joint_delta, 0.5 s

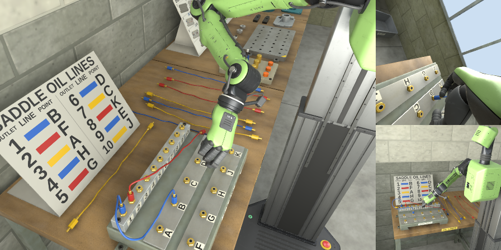R joints -42 61 140 -60 27, 315 -334 156, 13 -45 -89, 94 34 -3, 16, tips 17 25 106, 17 68 108, 6 44 74, -10 40 66. Torso joints 868. Base. Camera 808 -187 706, -70 -28 -65, -39 92 3

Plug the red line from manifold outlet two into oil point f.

R473455510336733497t500502500i500497499m499500500r500500500 B500500500
